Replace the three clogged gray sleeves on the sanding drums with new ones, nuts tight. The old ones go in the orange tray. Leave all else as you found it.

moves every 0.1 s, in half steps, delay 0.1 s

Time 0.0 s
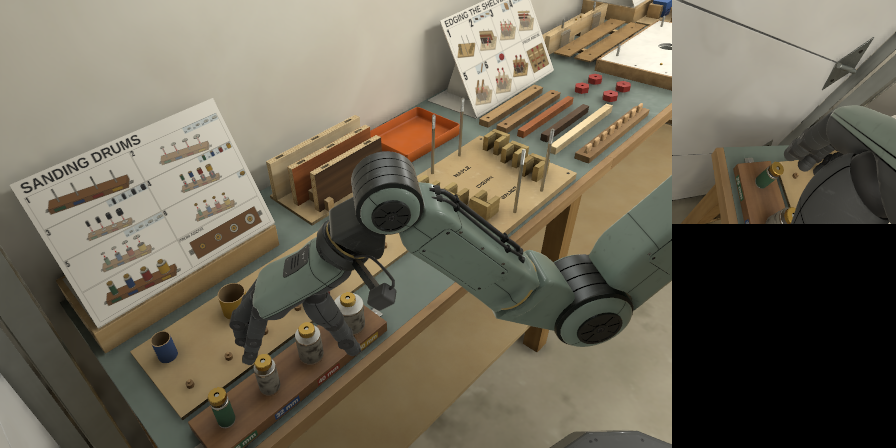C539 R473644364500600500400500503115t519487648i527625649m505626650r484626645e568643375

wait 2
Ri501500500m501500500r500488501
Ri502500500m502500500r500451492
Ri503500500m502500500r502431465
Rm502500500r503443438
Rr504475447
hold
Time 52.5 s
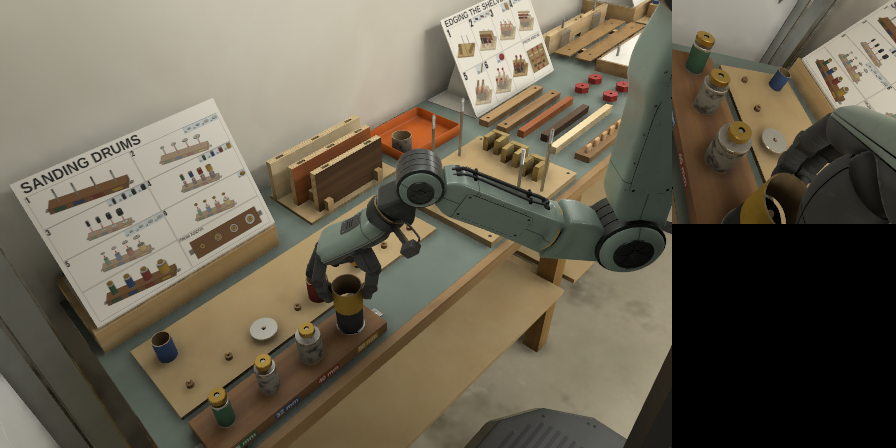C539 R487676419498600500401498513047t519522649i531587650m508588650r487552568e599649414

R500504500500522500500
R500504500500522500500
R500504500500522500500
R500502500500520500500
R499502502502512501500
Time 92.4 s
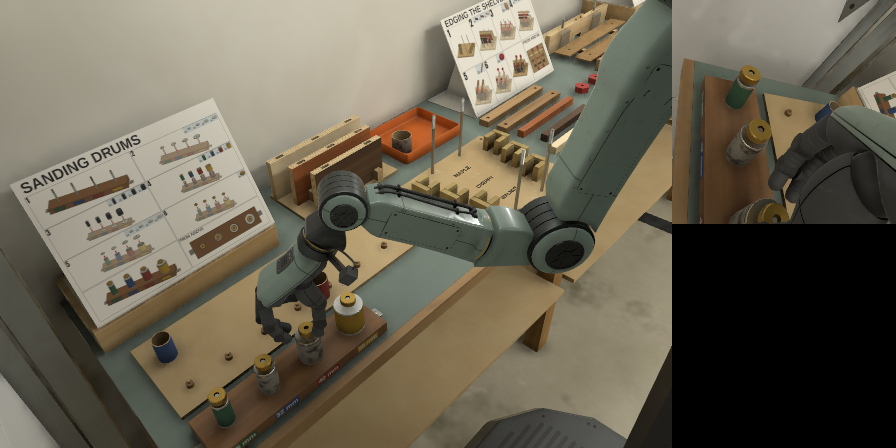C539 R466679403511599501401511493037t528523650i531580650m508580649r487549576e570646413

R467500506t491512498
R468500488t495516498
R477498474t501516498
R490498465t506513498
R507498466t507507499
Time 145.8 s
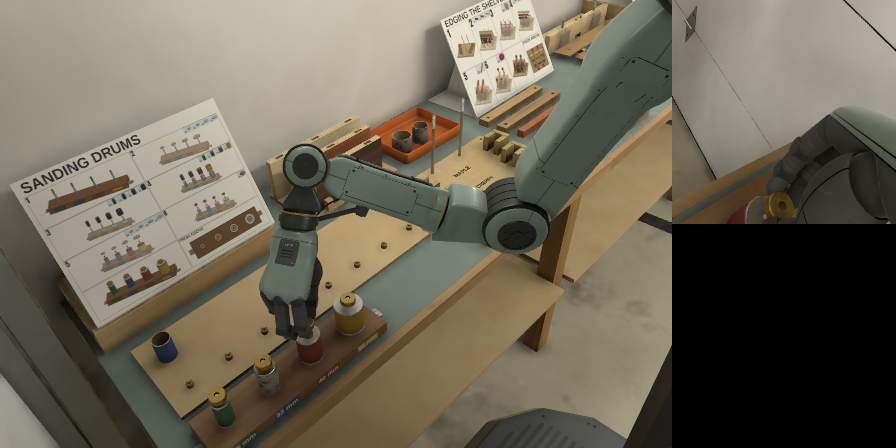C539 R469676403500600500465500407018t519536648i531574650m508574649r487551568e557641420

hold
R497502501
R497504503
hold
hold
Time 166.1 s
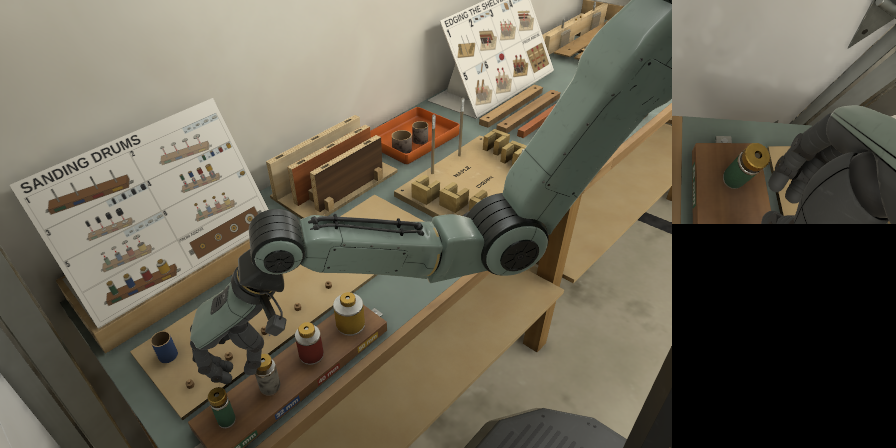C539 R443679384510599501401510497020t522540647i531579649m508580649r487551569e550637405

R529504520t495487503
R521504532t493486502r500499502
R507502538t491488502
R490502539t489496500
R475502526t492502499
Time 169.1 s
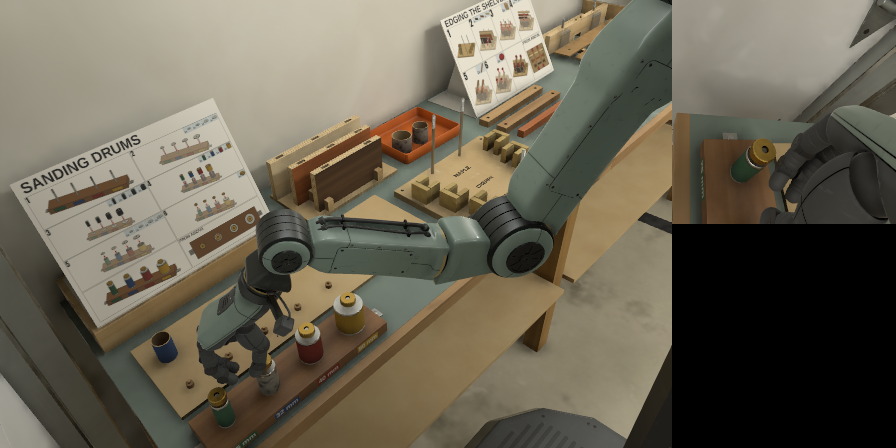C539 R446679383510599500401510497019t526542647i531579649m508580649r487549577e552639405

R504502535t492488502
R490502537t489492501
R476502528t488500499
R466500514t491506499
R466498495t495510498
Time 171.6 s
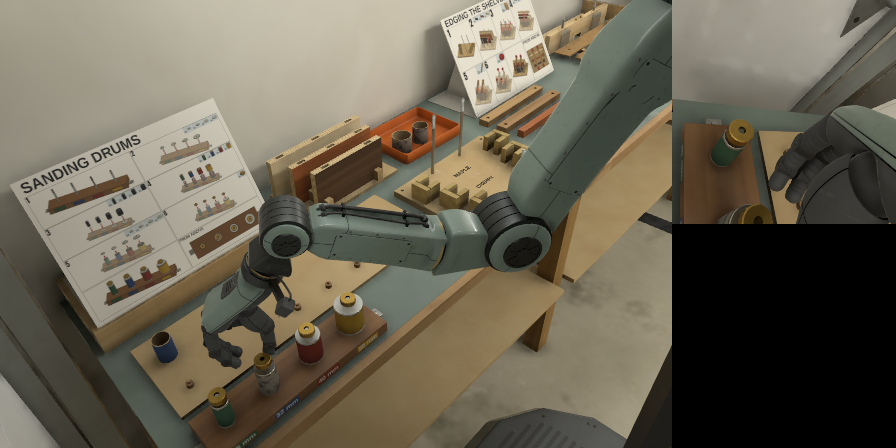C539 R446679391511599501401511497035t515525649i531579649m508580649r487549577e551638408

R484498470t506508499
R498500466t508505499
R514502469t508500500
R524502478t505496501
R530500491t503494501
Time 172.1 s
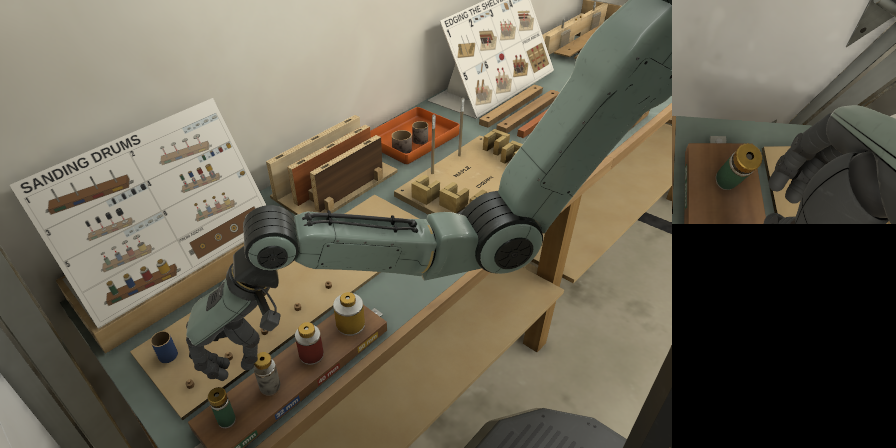C539 R442679384511599501401511497021t521540647i531579649m508580649r487549577e548637405

R532502506t500492502
R526502519t497491502
R521502528499500502500t495490502
R524500522500500513500t493492501
R527498515500500521500t490496500
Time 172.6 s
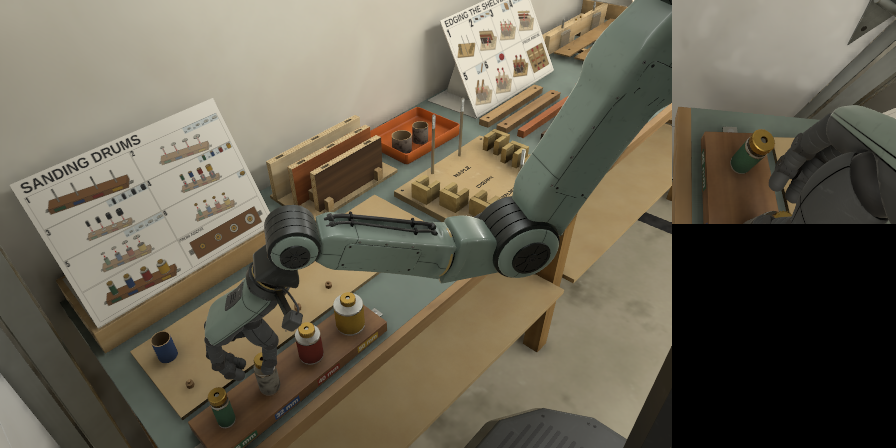C539 R448679385510600500401510497029t528531649i531579649m508580649r487549577e555640406

R519498506500500515500t492500500
Rt498503500i500501501r500500501
R499500497t501504500m500501501r500500502
Rr500500502
Rr500500502
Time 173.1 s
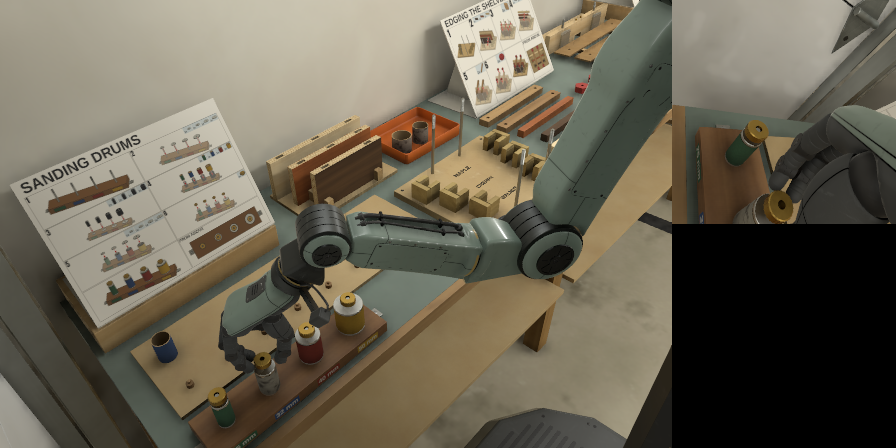C539 R452678387500600500400500497032t518529649i531580650m508580649r487549577e563644408

hold
hold
R502498501
hold
hold
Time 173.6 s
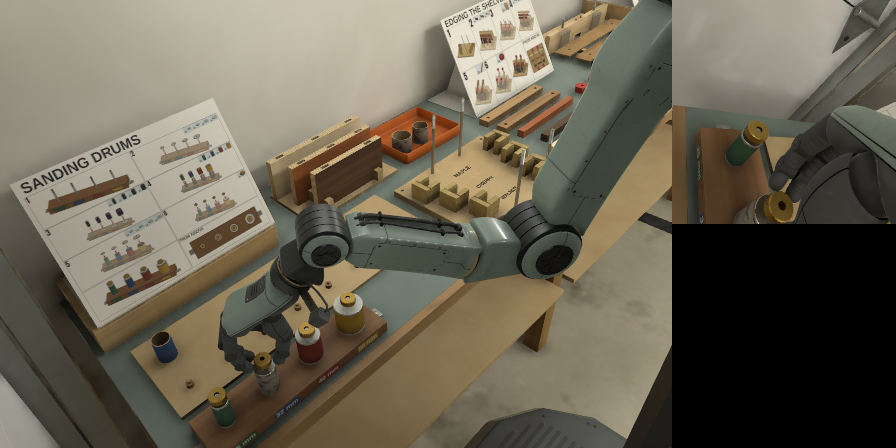C539 R452678387500600500400500497030t519531649i531581650m508581650r487549580e563644408

Rt501503500i500497500m500497500
Rt501506500i500494500m500494500
R500500500500498500500t500506500i500494500m500494500
Rt500505500i500493500m500494500
R500500500500498500500t500504499i499497499m500497499
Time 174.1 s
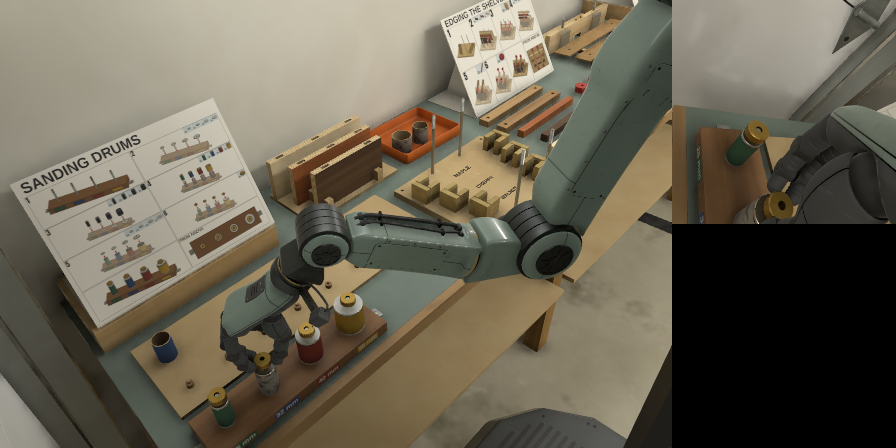C539 R452678387500600500400500497022t520535649i531576651m508577651r487549580e563644408

R502500501500496500500t501512496i499494497m500495497r500500497
R502500501500490500500t502519494i498491497m499492496
R500500500500480500500t502520494i498490497m499491496r500500496
R500498500500460500500t501519494i498489497m500490496r500500497
R499498502500444500500m500491496r500500497
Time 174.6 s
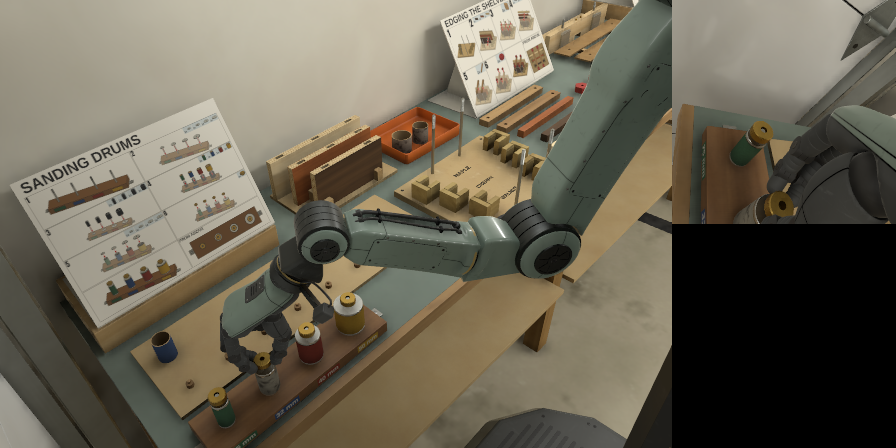C539 R452678387500600500400500491019t520537649i531575650m508575650r487549577e563644409

R499498502498436499500t501517495i499490497m500492497r500500497
R500498500498434499500t501519494m500491496r500501497
R500498500500432500500r500501497
R500498500500430500500r500501497
R500498500498428499500r500501497
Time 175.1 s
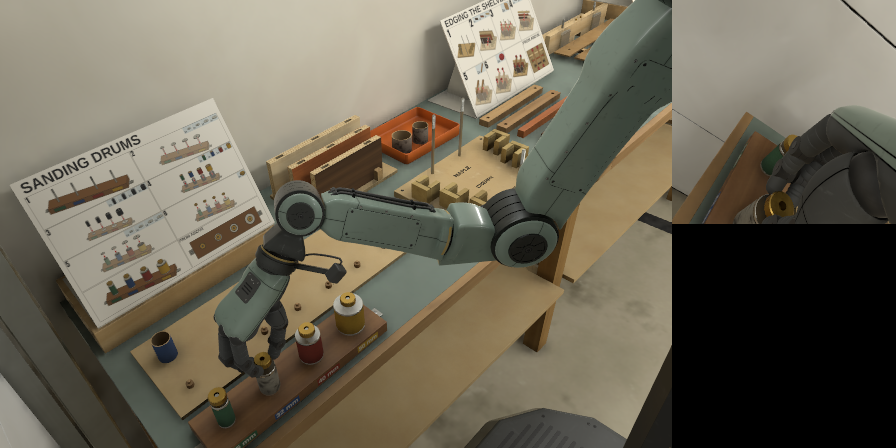C539 R452678387500600501420500439018t520537649i531575650m508575650r487550572e555641413

R499498502498426499500
R497498501501422498500r500501498
R498498499501422498500
R500496500499446497500
R500494500500478500500
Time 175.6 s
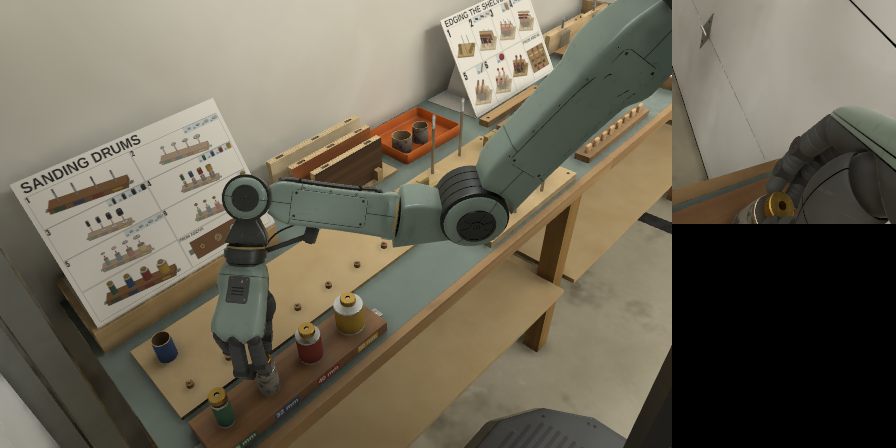C539 R452678387499600500487500401018t519537649i531574650m508575650r487551568e536630416

R500494500500496500500
hold
R500496500
hold
hold
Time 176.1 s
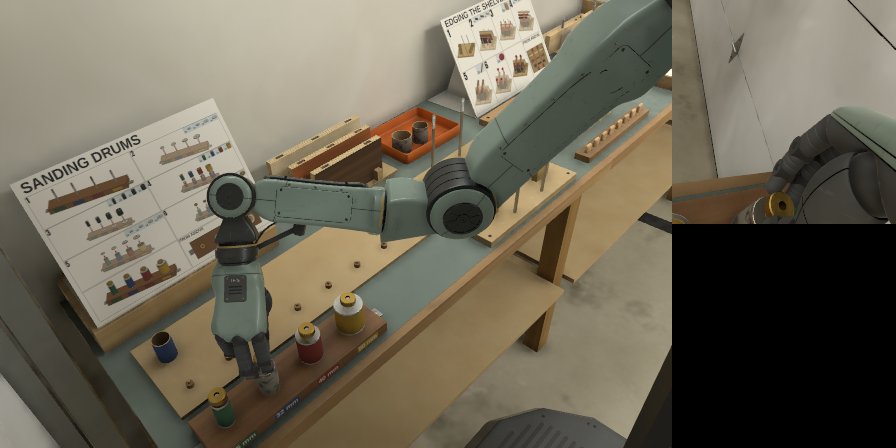C539 R452677387500600500497500400018t519537648i531574650m508575650r487551567e533627416

hold
R501482504500504500500
R498466512500512500500t503519494i498490497
R495470536500536500500
R492486558500562500500
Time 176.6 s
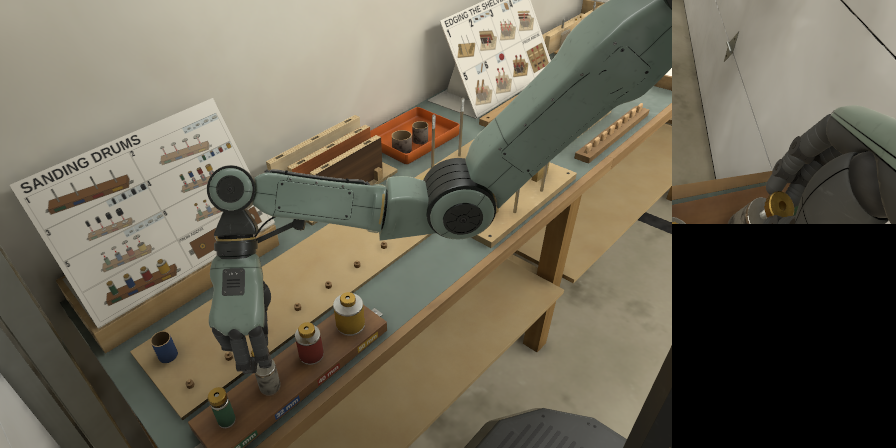C539 R451674388500600500495500400018t519537648i531574650m508575650r487551567e534628417

R490496570500574500500
R489498572500576500500
R489500572500576500500
R488504570502574501500
R489514568502574501500
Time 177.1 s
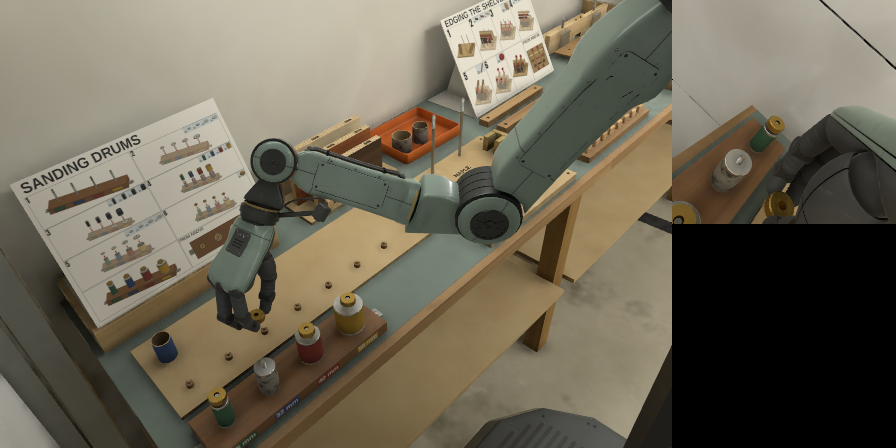C539 R448671407500600499433500426018t519537648i531574650m508575650r487551567e547636421

R489528566502570501500
R494546546502548501500
R497560522502524501500
R499564508502510501500
R499558502
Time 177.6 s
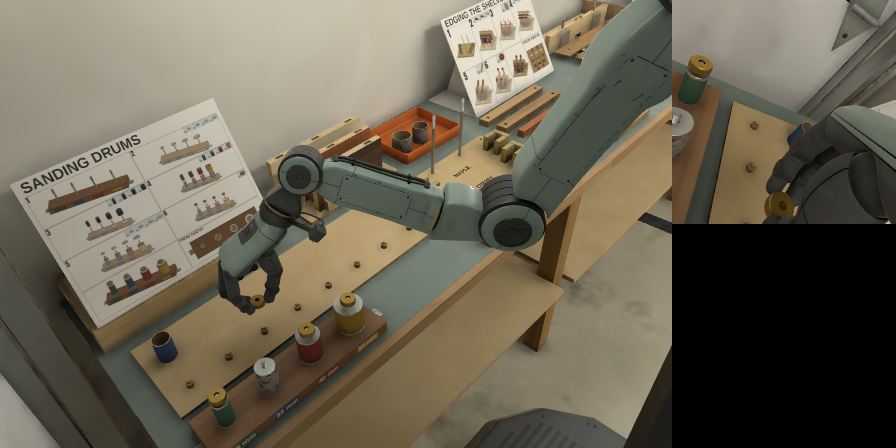C539 R446681421501600499405500469018t519537648i531574650m508575650r487551567e556641421

R501552498
R501544498
R500526500
hold
Rt504519494m499491497
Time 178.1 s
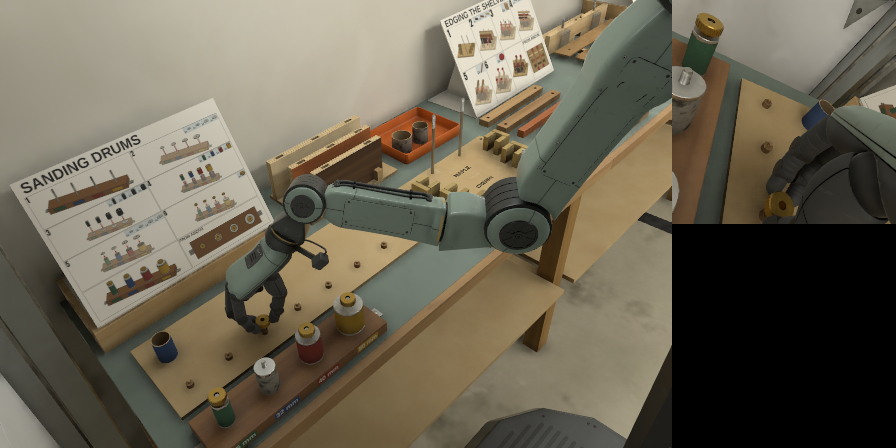C539 R446693421500600500405500470018t519537648i531574650m508575650r487551567e558641421

hold
R502500501
Rt502516495i498491497m500493497
R500500500t501513497i498492498m500494498
R498500499
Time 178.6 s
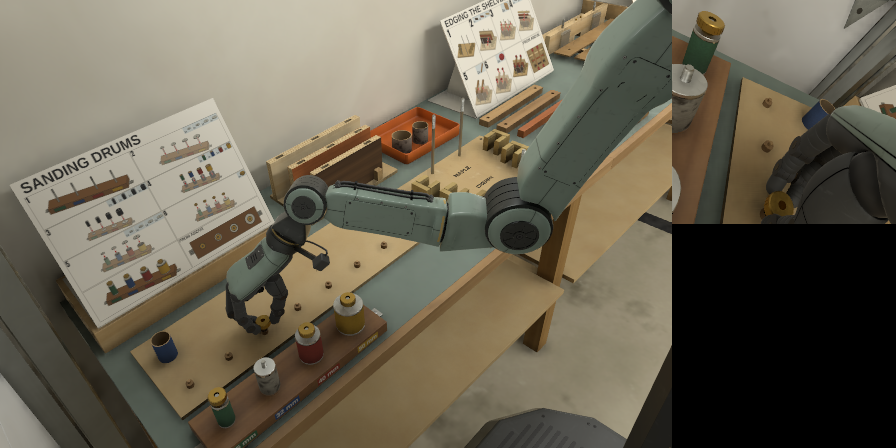C539 R446693421500600500405500470018t521538648i531575650m508575650r487551567e558642421

Rt501513496
hold
hold
R500500500
R497502501
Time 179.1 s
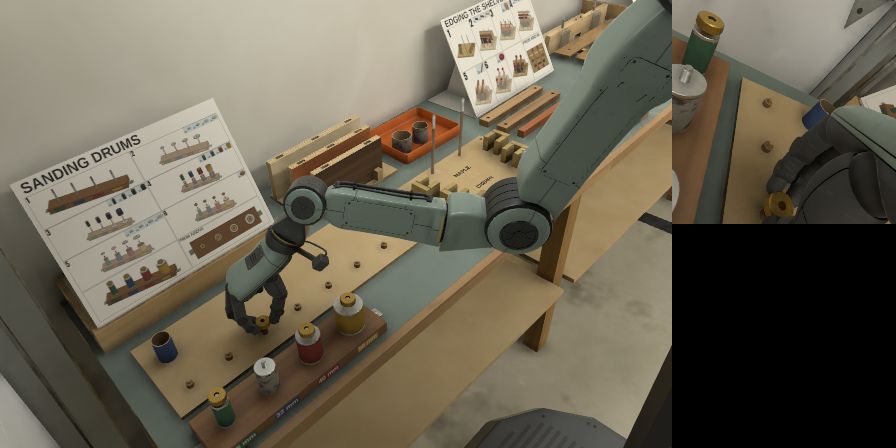C539 R446694421500600500405500470019t520537648i531575651m508575650r487551567e558642421

hold
R500502500
R500506500
R500508500
R500508500
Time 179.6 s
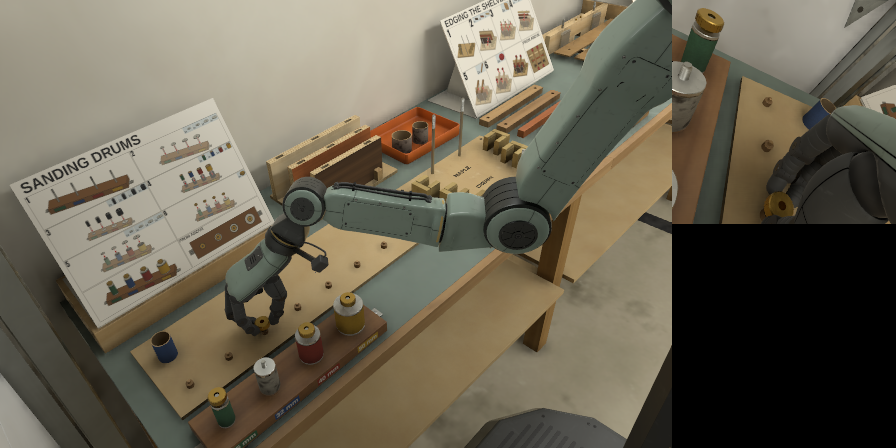C539 R446694421500600500405500470019t520537648i531575651m508575650r487551567e558641421

R502506501
hold
R500500500
hold
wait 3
R500498500
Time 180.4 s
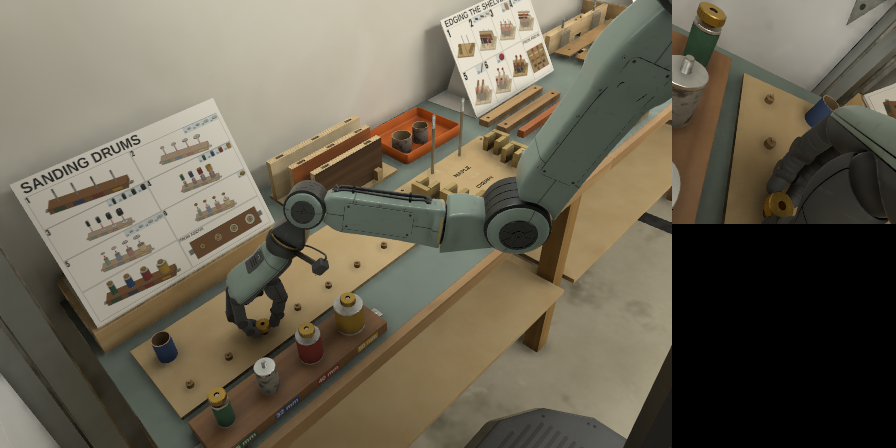C539 R446696421500600500405500470019t520537648i531575651m508575650r487551567e558641421

hold
hold
Rt500513497i498492497
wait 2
Rt501507498i500496499m500497499
Rt501500500i500500501m500501500
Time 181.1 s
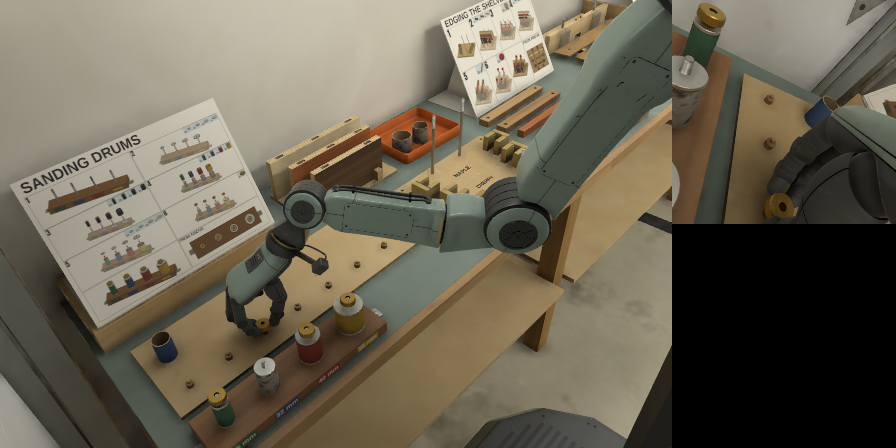C539 R446696421500600500405500470019t519536649i530574650m508575650r487551567e558641421

Ri500501501
R500500500500498500500t501500500i500501500m500501500
Rt501500500m500501500
R500496500t501499500i500501500m500501500
R501482498t500495499i500505499m500505499r500500501
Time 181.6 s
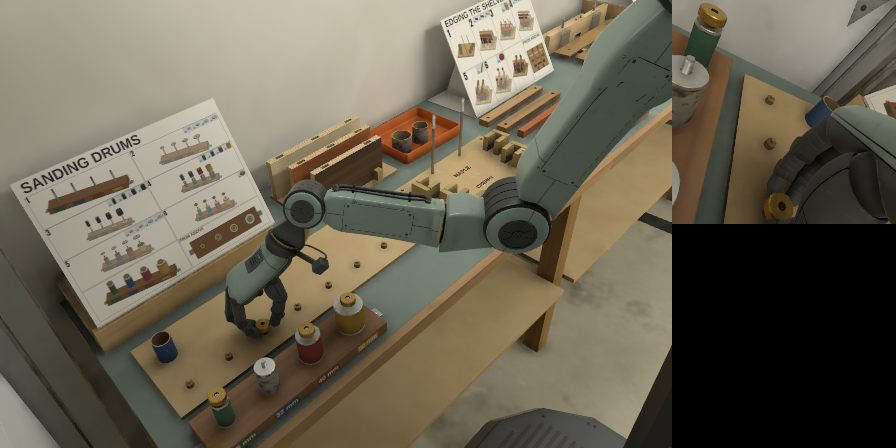C539 R446696421500600500405500469023t519535649i531576651m508577650r487551567e558641421

R501462498499502502500t500491499i500510499m500508499r500498506
R501432496t500493500i500508500r500499506
R504412487t500497500i500504500r500499507
R509418452500502500500r500499506
R515438414500502500500r500499505
